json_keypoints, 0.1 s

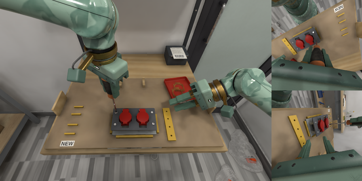R 401 -145 119, -1 82 -57, -2 57 82, 42. L 396 75 207, 0 0 -100, 61 79 0, 29. Base. Head 0 50. Camera 151 0 499, 64 0 -77, 0 -100 0
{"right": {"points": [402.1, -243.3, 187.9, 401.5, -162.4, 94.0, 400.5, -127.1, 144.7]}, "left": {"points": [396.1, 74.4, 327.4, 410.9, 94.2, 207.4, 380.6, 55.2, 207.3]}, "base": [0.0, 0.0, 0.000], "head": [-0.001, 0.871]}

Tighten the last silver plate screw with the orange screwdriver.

{"left": {"points": [395.3, 75.1, 328.0, 397.3, 85.0, 208.0, 394.7, 65.1, 208.0]}, "base": [0.0, 0.1, 0.000]}
